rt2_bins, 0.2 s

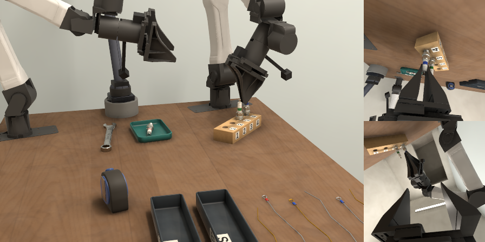R 166 103 1001, 24 95 -20, -93 28 22, 75. L 265 276 878, -2 -53 -85, 100 -5 1, 10. Camera 1345 -323 1234, -88 34 -32, 37 93 -3

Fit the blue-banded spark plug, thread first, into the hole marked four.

0 128 128 128 128 128 128 1 128 128 124 128 128 128 255
